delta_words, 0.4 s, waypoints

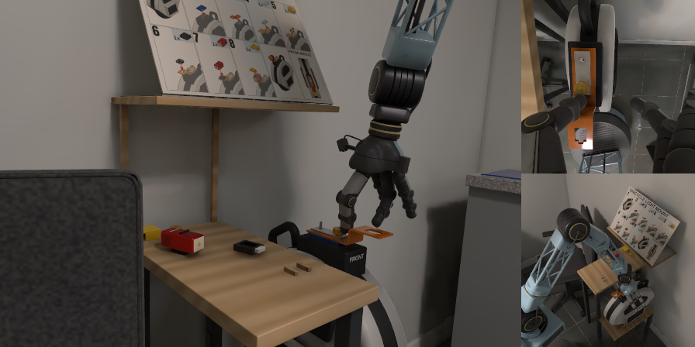R 220 211 800, -12 99 12, 79 2 61, 74, tips 0 -49 176, 30 125 157, 0 48 178, -30 125 157. Base. Camera 1059, 1 15 99, 100 -3 0

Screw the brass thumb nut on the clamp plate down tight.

R left 30 down 5 ccw 1 tipright 1 close 11t500511500i500500500m500500500r500500500 B500500500
